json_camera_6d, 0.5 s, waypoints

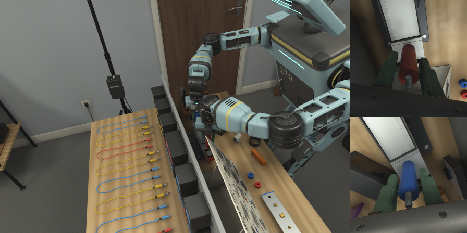R 117 -2 1184, 9 73 68, -100 6 7, 33. L 158 107 1060, 9 73 68, 98 6 -20, 33. Base. Camera 937, -9 -73 -68
{"right": {"position": [0.117, -0.002, 1.184], "rotation": [-0.009, 0.683, -0.730, -0.996, 0.061, 0.070], "gripper": 0.033}, "left": {"position": [0.158, 0.107, 1.060], "rotation": [0.184, -0.681, 0.709, 0.978, 0.057, -0.199], "gripper": 0.033}, "base": [0.000, 0.000, 0.000]}

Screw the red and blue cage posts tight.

{"right": {"position": [0.117, -0.002, 1.183], "rotation": [-0.424, 0.647, -0.634, -0.901, -0.228, 0.369], "gripper": 0.021}, "left": {"position": [0.158, 0.107, 1.060], "rotation": [0.576, -0.595, 0.561, 0.812, 0.337, -0.476], "gripper": 0.021}, "base": [0.000, 0.000, 0.000]}
